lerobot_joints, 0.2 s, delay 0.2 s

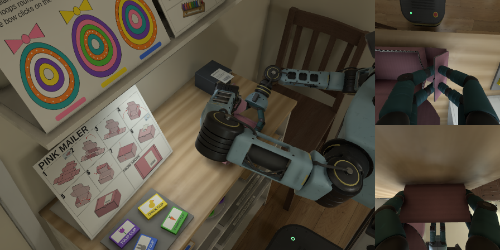R joints 23 39 -35 93 -84 68 18, 454 -83 36, -1 83 -56, -100 -1 1, 101, tips 18 -64 130, 19 54 133, -19 54 132, -19 -69 128. L joints 108 24 -121 100 -78 69 160, 453 96 91, 0 8 -100, -2 100 8, 0, tips 19 8 127, 19 -6 128, -19 -7 128, -19 8 128. Torso joints 702. Base. Camera 46 809 1066, 41 -54 -73, -80 -60 -1
{"right_j1.pos": 23.0, "right_j2.pos": 38.8, "right_j3.pos": -35.2, "right_j4.pos": 93.0, "right_j5.pos": -83.8, "right_j6.pos": 67.9, "right_j7.pos": 18.0, "right_grip.pos": 90, "right_thumb_x.pos": 17.8, "right_thumb_y.pos": -63.6, "right_thumb_z.pos": 129.8, "right_index_x.pos": 18.6, "right_index_y.pos": 53.6, "right_index_z.pos": 132.7, "right_middle_x.pos": -18.6, "right_middle_y.pos": 53.9, "right_middle_z.pos": 132.1, "right_ring_x.pos": -18.6, "right_ring_y.pos": -68.9, "right_ring_z.pos": 127.9, "left_j1.pos": 108.0, "left_j2.pos": 23.9, "left_j3.pos": -121.3, "left_j4.pos": 99.6, "left_j5.pos": -78.1, "left_j6.pos": 69.0, "left_j7.pos": 160.1, "left_grip.pos": 0, "left_thumb_x.pos": 18.6, "left_thumb_y.pos": 7.9, "left_thumb_z.pos": 127.3, "left_index_x.pos": 18.6, "left_index_y.pos": -6.5, "left_index_z.pos": 128.3, "left_middle_x.pos": -18.6, "left_middle_y.pos": -6.6, "left_middle_z.pos": 128.4, "left_ring_x.pos": -18.6, "left_ring_y.pos": 7.8, "left_ring_z.pos": 127.7, "t1.pos": 701.8, "forward.pos": 0.0, "left.pos": 0.0, "turn_left.pos": 0.0}

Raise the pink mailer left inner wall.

{"right_j1.pos": 23.3, "right_j2.pos": 38.5, "right_j3.pos": -36.0, "right_j4.pos": 93.3, "right_j5.pos": -85.2, "right_j6.pos": 67.4, "right_j7.pos": 18.6, "right_grip.pos": 77, "right_thumb_x.pos": 17.8, "right_thumb_y.pos": -30.3, "right_thumb_z.pos": 133.7, "right_index_x.pos": 20.6, "right_index_y.pos": 0.8, "right_index_z.pos": 126.3, "right_middle_x.pos": -16.6, "right_middle_y.pos": 4.5, "right_middle_z.pos": 127.2, "right_ring_x.pos": -17.6, "right_ring_y.pos": -33.8, "right_ring_z.pos": 135.1, "left_j1.pos": 108.2, "left_j2.pos": 18.7, "left_j3.pos": -119.0, "left_j4.pos": 96.1, "left_j5.pos": -75.9, "left_j6.pos": 71.5, "left_j7.pos": 161.8, "left_grip.pos": 0, "left_thumb_x.pos": 18.6, "left_thumb_y.pos": -9.4, "left_thumb_z.pos": 118.1, "left_index_x.pos": 18.6, "left_index_y.pos": 23.9, "left_index_z.pos": 104.1, "left_middle_x.pos": -18.6, "left_middle_y.pos": 24.7, "left_middle_z.pos": 104.2, "left_ring_x.pos": -18.6, "left_ring_y.pos": -22.8, "left_ring_z.pos": 106.4, "t1.pos": 701.5, "forward.pos": 0.0, "left.pos": 0.1, "turn_left.pos": 0.0}
